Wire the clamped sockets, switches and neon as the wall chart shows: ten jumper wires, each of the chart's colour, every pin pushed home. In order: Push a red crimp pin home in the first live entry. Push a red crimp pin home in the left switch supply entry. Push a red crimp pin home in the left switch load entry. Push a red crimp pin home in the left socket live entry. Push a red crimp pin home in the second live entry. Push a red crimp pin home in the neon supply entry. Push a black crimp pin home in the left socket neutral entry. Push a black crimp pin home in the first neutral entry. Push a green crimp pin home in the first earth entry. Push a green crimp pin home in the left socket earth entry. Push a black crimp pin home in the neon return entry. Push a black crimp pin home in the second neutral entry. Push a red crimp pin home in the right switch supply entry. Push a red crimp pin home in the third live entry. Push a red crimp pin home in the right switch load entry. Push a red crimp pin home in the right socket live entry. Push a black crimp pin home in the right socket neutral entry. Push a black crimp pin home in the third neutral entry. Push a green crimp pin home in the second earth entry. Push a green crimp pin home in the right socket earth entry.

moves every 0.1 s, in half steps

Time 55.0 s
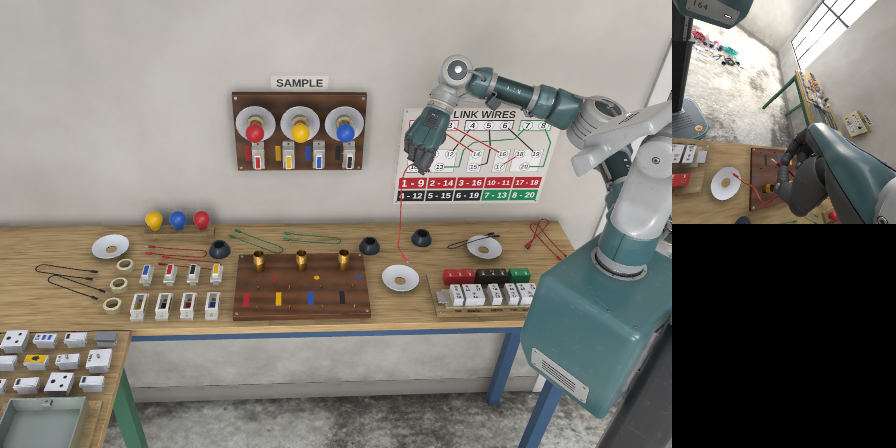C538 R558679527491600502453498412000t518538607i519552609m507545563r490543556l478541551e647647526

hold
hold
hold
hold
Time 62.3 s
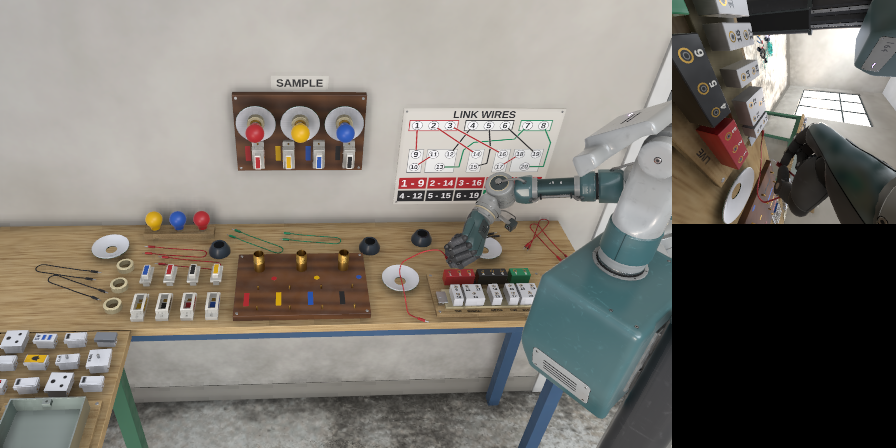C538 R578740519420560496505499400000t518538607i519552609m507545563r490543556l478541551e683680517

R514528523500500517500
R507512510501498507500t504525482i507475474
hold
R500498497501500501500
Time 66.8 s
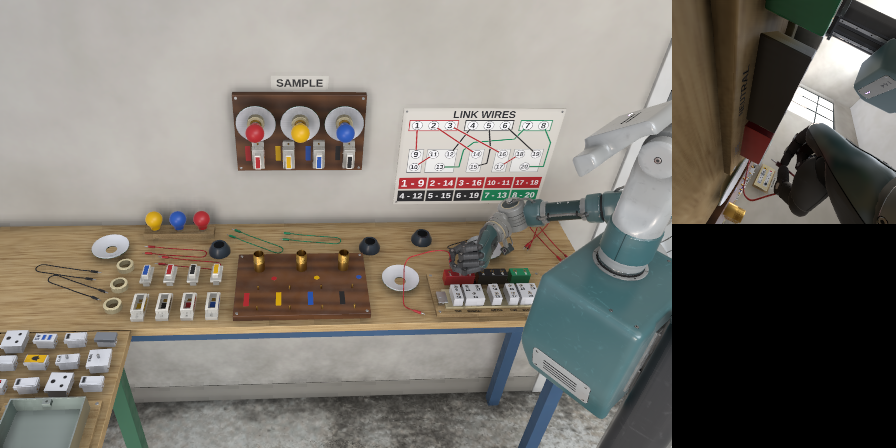C538 R581744522403524496505501400000t518538607i519552609m507545563r490543556l478541551e686690512

R503512497502498513500
R501510496501498507500
hold
hold
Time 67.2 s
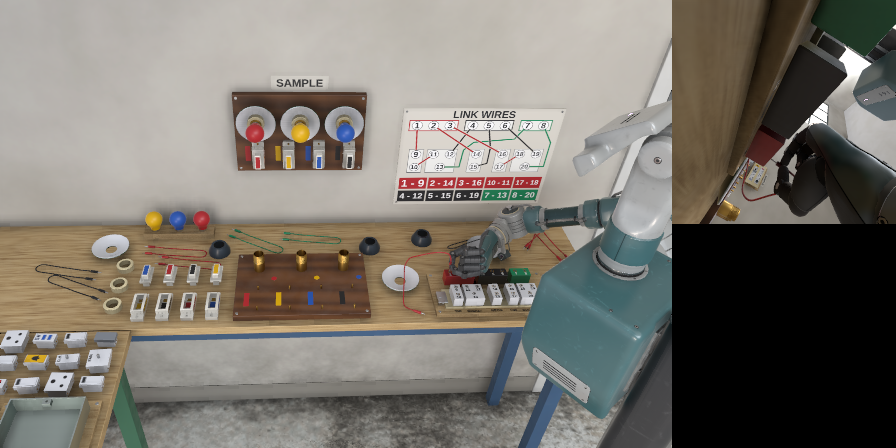C538 R582746522402518495506502400000t518538607i519552609m507545563r490543556l478541551e686693512

hold
R500502497
R500506497
R500508497
R500508497
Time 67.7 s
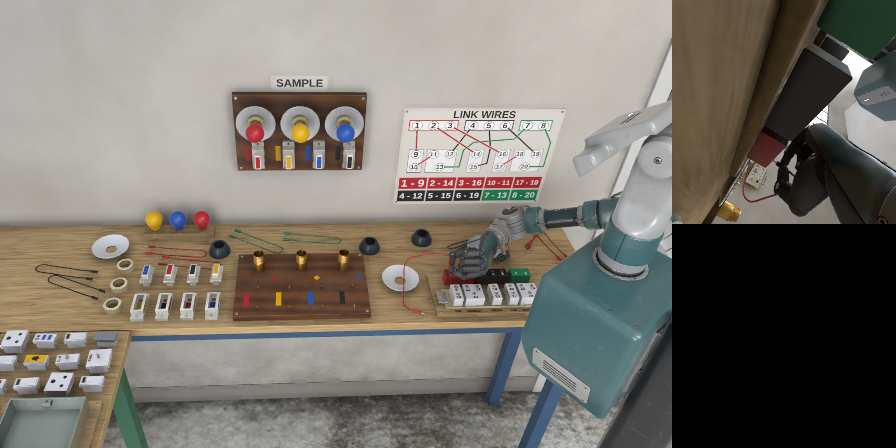C538 R582747522402518495506502400000t518538607i519553609m507545563r490543556l478541551e685693512

R500506497
hold
hold
hold
R499504496
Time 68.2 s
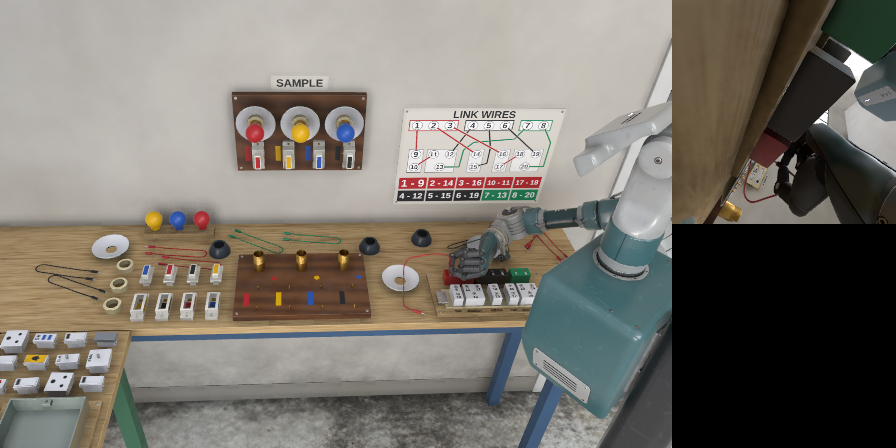C538 R582748522402518495505503400000t518538607i519552609m507545563r490543556l478541551e685693512

R499506496
hold
hold
R500504497499500499500
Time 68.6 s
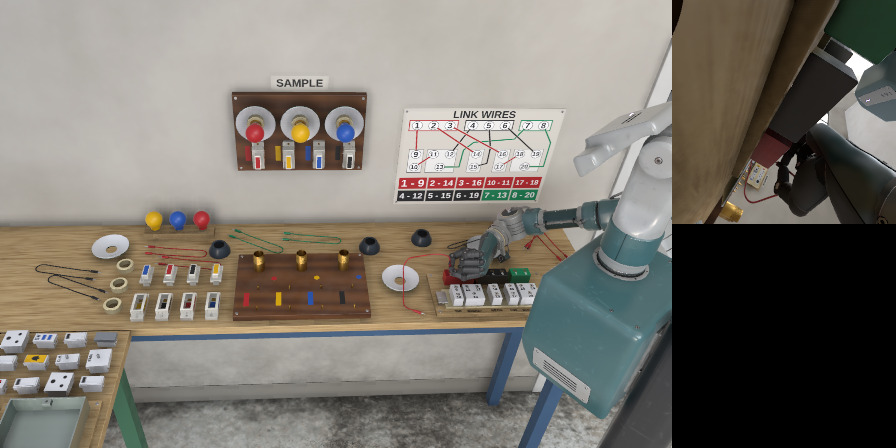C538 R582748522402518495505503400000t518538607i519552609m507545563r490543556l478541551e685694512

R500504497497500500500
R500508497
R499512496e492502503
hold
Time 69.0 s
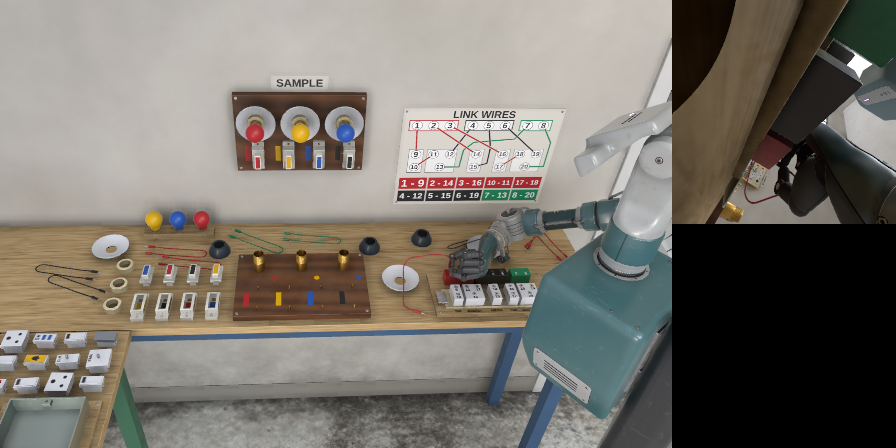C538 R582749522402518495505501400000t517538606i519553609m507545563r490543556l478541551e684694512

hold
hold
hold
R500504497t503513493i504484487
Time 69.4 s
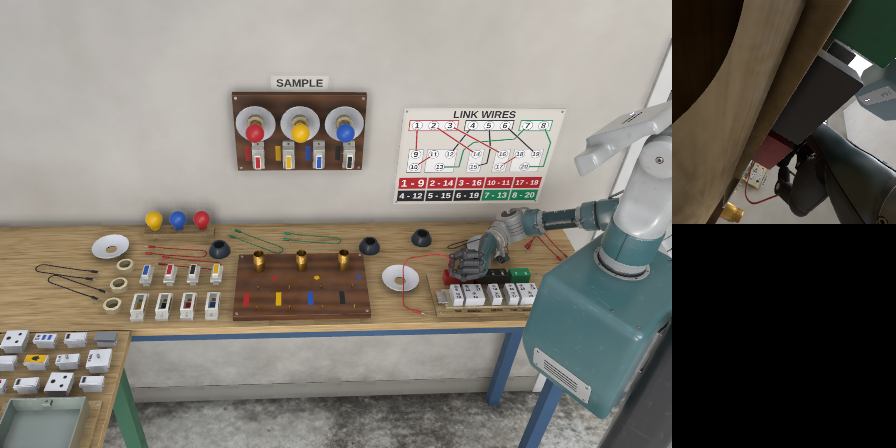C538 R582749522402518495505501400000t517538606i519553609m507545563r490543556l478541551e684693512

R500502497500500497500t500500499i500499500
R499498499500500486500t500499500i500501500
R497492497501502473500t500499500i500502500
R497488497501502459500t500498500i500502500
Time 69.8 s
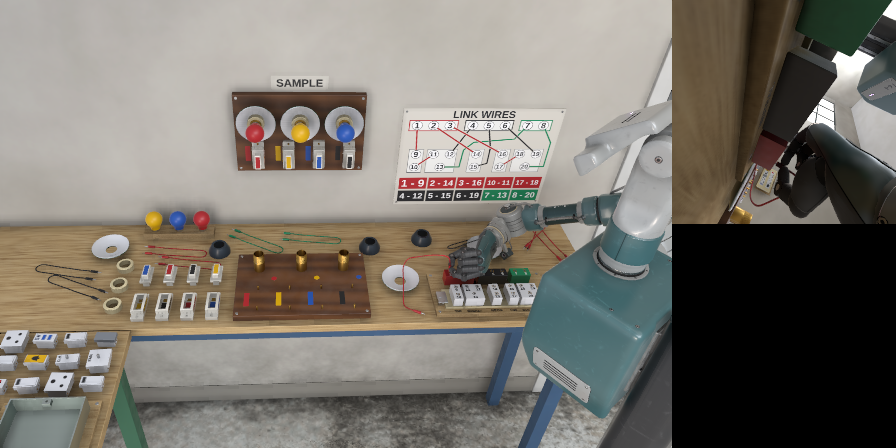C538 R582749522405531496505501400000t517536606i519554609m507545563r490543556l478541551e685691513

R496484496500500446500t500497500i500503500
R493482496500500438500t500497500i499503500
R494482497500500432500
R494486497498500428500t501500500i499503500m500499503r500499502l501499502
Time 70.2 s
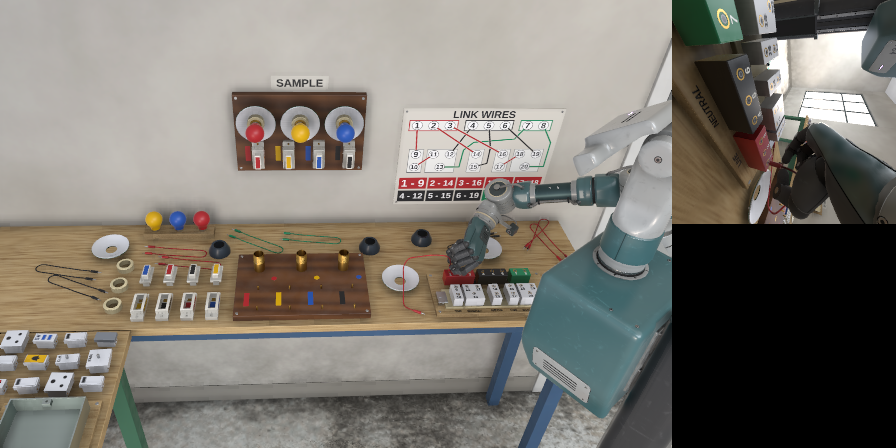C538 R581747522429570495506498400003t517533606i518558609m507545563r490543556l478541551e681682517

R494488497499500426500t501502500i500502499m500499507r500498504l500499503
R494490497499500426500i500501499m500499508r500498507l501497504
R494492497501498428500m500500506l501499505
R494494497500498435500m500500502e407478526
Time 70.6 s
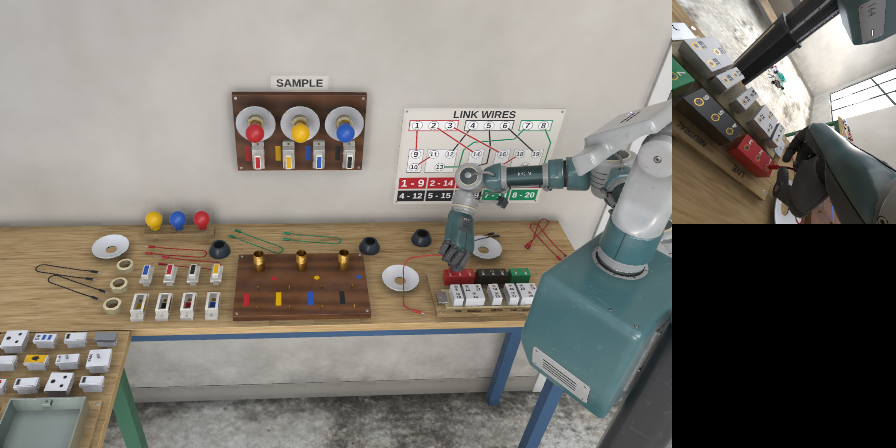C538 R582746522473596495506496400001t518535606i518559608m507543571r490541563l479539557e666677524

R494496497500500446500m500500502r500500502l500501503
R497498497500500460500m500500502r500500502l500500502
R499500496501500473500
R501500496500500486500m499501502
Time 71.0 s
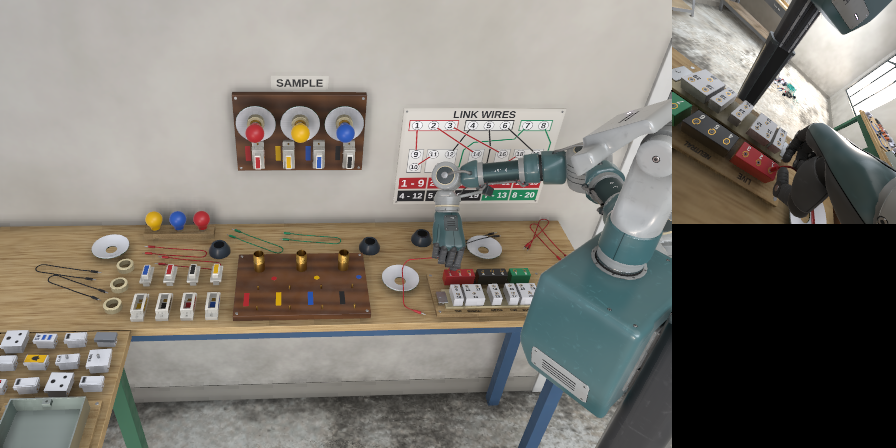C538 R582746522498600495505495400001t518535606i518559608m507543573r490541565l478539559e652674527

Rr500499501
hold
Rm500500501
hold
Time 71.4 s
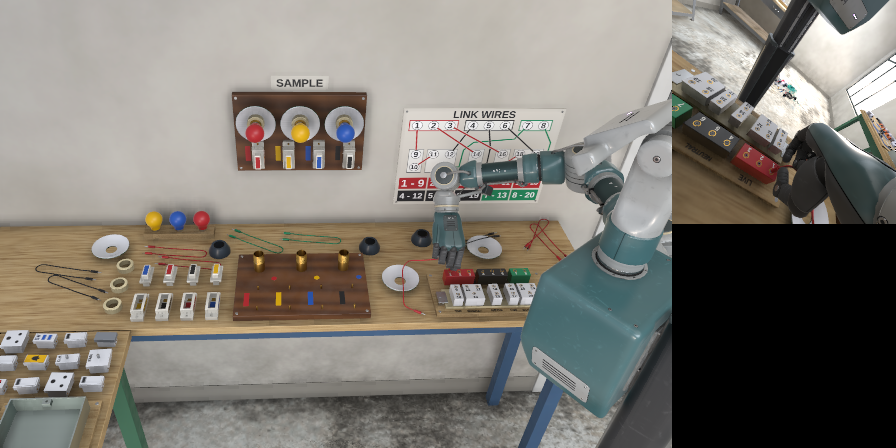C538 R583746522500600494505494400001t518536606i518559608m506544574r490540566l478539559e651674527

hold
hold
hold
hold
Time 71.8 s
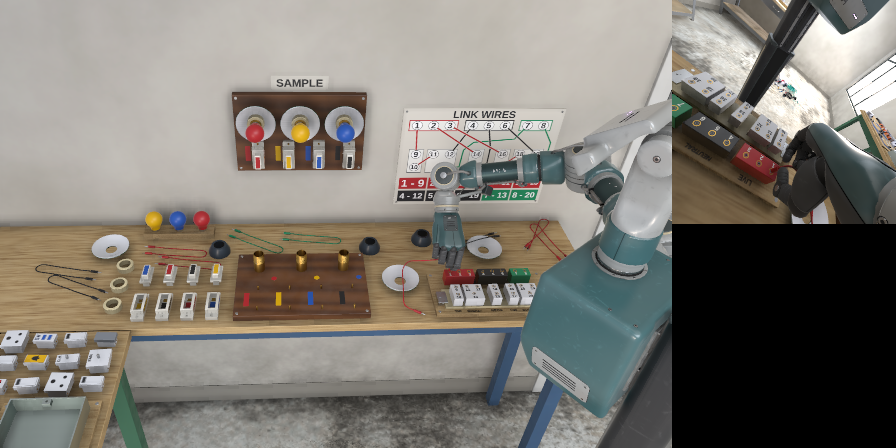C538 R583746522500600494505494400001t518536606i518559608m506543574r490540566l478539559e651674527

R500504500t500502500i500497500
R500508500t500504500i501495500
Ri501495500
R501504499i501495499
